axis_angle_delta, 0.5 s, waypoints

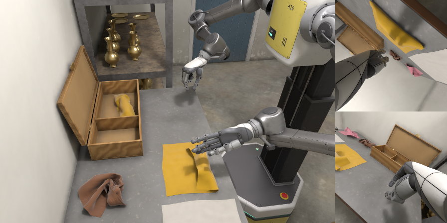R 482 -29 130, 9 19 -98, 97 21 13, 8, tips 16 33 134, 16 68 136, 7 47 80, -11 43 71. L 482 435 154, 65 76 -3, -69 61 38, 32, tips 30 -104 101, 29 -155 105, 5 -150 123, -19 -156 105. Base. Camera 710 925 742, -9 -78 -61, -99 12 0

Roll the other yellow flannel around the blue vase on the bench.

right position: 0.0 0.0 0.0; rotation: -0.16 0.99 -0.04 0.4; gripper: 0.8; thumb: 0.0 -0.1 0.0; index: 0.0 0.0 0.0; middle: 0.0 0.0 0.0; ring: 0.0 0.0 0.0
left position: 0.0 -1.3 1.8; rotation: 0.96 -0.07 -0.28 18.7; gripper: 3.2; thumb: 0.0 0.0 0.0; index: 0.0 0.0 -0.1; middle: 0.0 -0.1 -0.1; ring: 0.0 0.0 0.0
base: 0.0 0.0 0.0
